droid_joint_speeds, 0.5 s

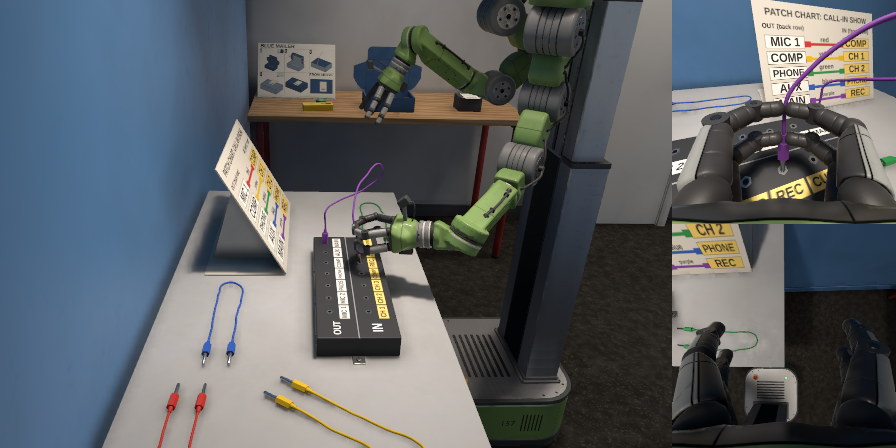R joints -6 -57 89 92 38 -115 133, 458 -159 258, 50 5 -87, 2 -100 -5, 126, tips 18 -74 147, 18 74 147, -18 74 147, -18 -74 147. L joints 51 -8 29 60 108 -83 18, 547 400 122, 93 -33 -14, -33 -94 2, 0, tips 18 8 132, 18 -7 132, -18 -9 130, -18 9 130. Torso joints 765. Base. Camera 660 1530 678, -6 -90 -43, -100 5 3

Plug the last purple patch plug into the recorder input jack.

[0.00, 0.00, 0.00, 0.00, 0.00, 0.00, 0.00, 0.00, 0.000, 0.000, 0.000, 0.000, 0.000, 0.000, 0.000, 0.000, 0.000, 0.000, 0.000, 0.000, 0.01, 0.01, -0.02, -0.02, 0.01, -0.01, -0.02, 1.00, 0.000, 0.000, 0.000, 0.000, 0.000, 0.000, 0.000, 0.000, 0.000, 0.000, 0.000, 0.000, 0.000, 0.000, 0.000, 0.000]
